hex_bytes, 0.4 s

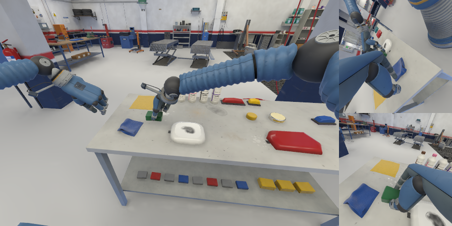R -87 467 656, -37 93 5, 15 1 99, 24, tips 26 39 198, 28 109 201, 11 69 117, -18 65 104. L -425 437 640, -4 91 41, -98 -11 17, 13, tips 26 -47 198, 29 -102 200, 11 -70 120, -18 -65 106. Camera 593, 0 58 82, 100 0 0

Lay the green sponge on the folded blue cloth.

BBB77BA5C7B57FB8B0F0F800800800800800800800800800800800800855A8779E8008007FFEA3800800800800800800800800800800800800
